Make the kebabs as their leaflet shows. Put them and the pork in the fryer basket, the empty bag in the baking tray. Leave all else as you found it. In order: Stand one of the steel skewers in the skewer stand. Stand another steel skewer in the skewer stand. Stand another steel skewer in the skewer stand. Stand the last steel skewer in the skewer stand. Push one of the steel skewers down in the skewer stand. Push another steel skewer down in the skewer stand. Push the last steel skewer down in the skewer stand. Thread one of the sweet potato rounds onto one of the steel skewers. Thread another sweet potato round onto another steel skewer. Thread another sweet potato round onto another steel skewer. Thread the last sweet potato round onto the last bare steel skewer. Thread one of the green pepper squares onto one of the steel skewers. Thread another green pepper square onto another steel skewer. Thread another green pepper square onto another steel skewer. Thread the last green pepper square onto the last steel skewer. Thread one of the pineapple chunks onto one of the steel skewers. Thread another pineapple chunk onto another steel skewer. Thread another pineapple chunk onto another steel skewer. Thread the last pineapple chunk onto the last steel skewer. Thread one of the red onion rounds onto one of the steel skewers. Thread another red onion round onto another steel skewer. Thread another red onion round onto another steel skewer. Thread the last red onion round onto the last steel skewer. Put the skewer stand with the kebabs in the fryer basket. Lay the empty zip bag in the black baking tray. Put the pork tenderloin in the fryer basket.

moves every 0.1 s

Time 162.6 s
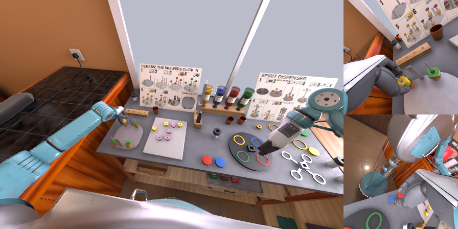C549 R591605296500600500411500454010t515529624i516565625m506544574e628568244 L427640360500600500515500401022t515476625i521437626m504439626e395588272 E509549

L500475500t500502500i500497500m500497500
L500468500t500507500i500490500m500489500
L501470500499501500500t501510500i500487500m500485500
L505476500499502500500t501507500
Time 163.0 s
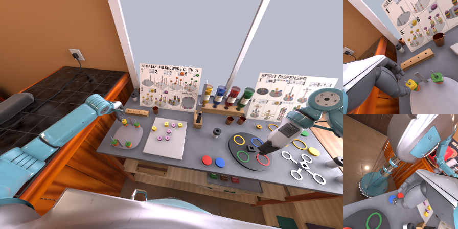C549 R591605296500600500411500454010t515529624i516565625m506544574e628568244 L427628360500600500515500401038t515481625i521428626m504429626e392584274 E509549

L510483499500503500500t500502500i500495500
L519491496500505500500t500499500
L528497494500507500500
L539501493500510500500
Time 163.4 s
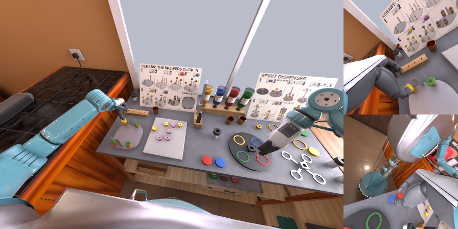C549 R591605296500600500411500454010t515529624i516565625m506544574e628568244 L435623359500600500508500400046t515484625i521423626m504423626e394584276 E509549

L546502491500513500500e514507510
L546502491500513500500m501501500
L541504492500511500500
L536510493500510499500
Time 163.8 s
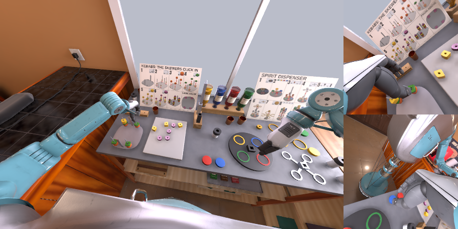C549 R591604296500600500411500454010t515529624i516565625m506544574e628568244 L453624355500600500490500400045t515483625i521423626m504423626e400587279 E509549

L534517494500509499500
L535524493500510500500
L537528493500511500500
L532525494500509500500
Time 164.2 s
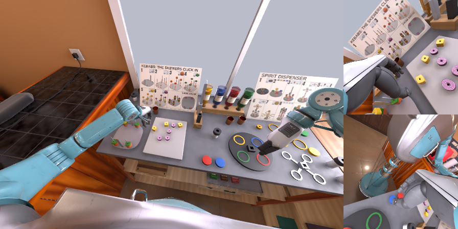C549 R591604296500600500411500454010t515529624i516565625m506544574e628568244 L469634352500600500475500403045t515483625i521423626m505423626e408593280 E509549

L523519495500506500500
L512510497500503499500
hold
hold
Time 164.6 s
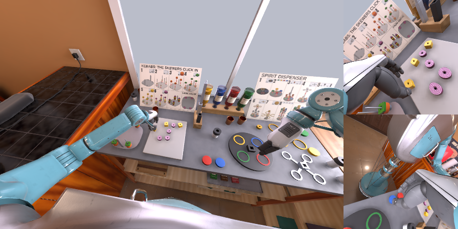C549 R591604296500600500411500454010t515529624i516565625m506544574e628568244 L475639351501600500470500405045t515483625i521423626m505423626e412595280 E509549

L500500500
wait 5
L500507500t500494500i500507500m500506500
L499514500500499501500
L499519500i500508500m500506500
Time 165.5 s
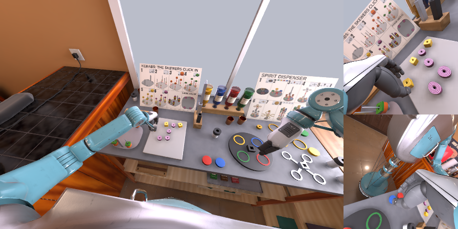C549 R591604296500600500411500454010t515529624i516565625m506544574e628568244 L475642351500600500470500404036t515479625i521428626m505428626e413596280 E509549

L500519500500499500500t500495499i500508499m500506499
L500515500t500495500i500508500m500506500
L500509500i500507500m500506500
L500504500t500496500i500506500m500505500
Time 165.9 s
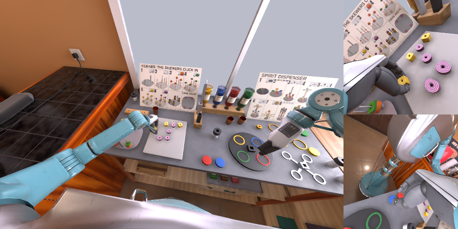C549 R591604296500600500411500454010t515529624i516565625m506544574e628568244 L475648351500600499471500404023t515474625i521437626m505435626e414597278 E509549

Lt500495500i500507500m500506500
Lt500497499i500503499m500501499
L500499500t500492498i499506498m500501499
L499491500t501487496i499508496m500502498
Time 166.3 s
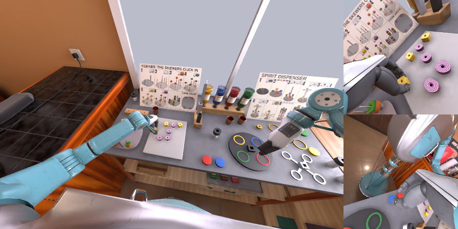C549 R591605296500600500411500454010t515529624i516565625m506544574e628568244 L475648351500600499471499404021t515474625i521439626m505437625e414597278 E509549

L498480500t501485496i499509496m500504498
L494476497i500510497m500505499
L488477494m500505499e483490500
L480481490
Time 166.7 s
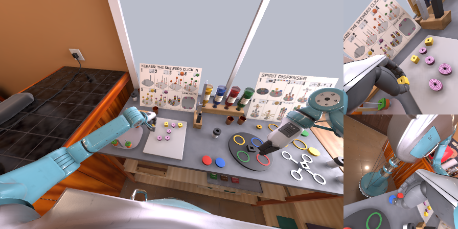C549 R591605296500600500411500454010t515529624i516565625m506544574e628568244 L472639350500600500471500404019t515473624i522440626m504437626e410595279 E509549

L472484487
L464485483
L458483480500500500500
L455482479
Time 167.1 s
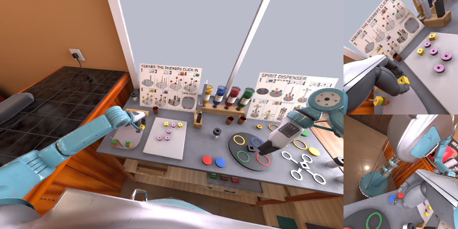C549 R591605296500600500411500454010t515529624i516565625m506544574e628568244 L458632343500600500471500404019t515473624i522440626m504437626e395588272 E509549

L455483478
L456484479
L457485480
L457490480
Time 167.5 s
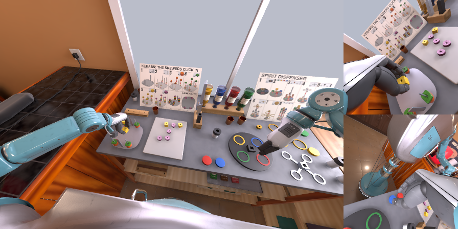C549 R591605296500600500411500454010t515529624i516565625m506544574e628568244 L439625334500600500471500404019t515473624i522440626m504437626e378571261 E509549

L458495480
L465499483
L474500488
L485501493
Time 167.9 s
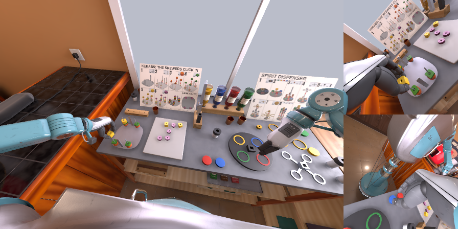C549 R591605296500600500411500454010t515529624i516565625m506544574e628568244 L424624327500600500471500404019t515473624i522440626m504437626e369546257 E509549

hold
hold
hold
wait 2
Lt502486497m500505498
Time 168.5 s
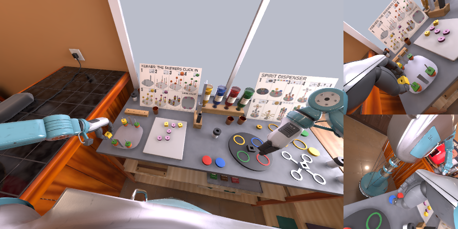C549 R591605296500600500411500454010t515529624i516565625m506544574e628568244 L423624326500600500471500404019t515473624i522440626m504437626e369543257 E509549

hold
hold
L501506501
L502513502
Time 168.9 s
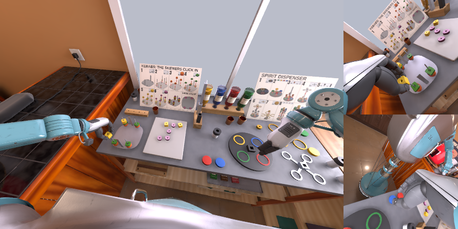C549 R591605296500600500411500454010t515529624i516565625m506544574e628568244 L423625326500600500471500404019t515473625i522440626m504437625e369545257 E509549

L501520502
L501525501
L500528500
L500526500
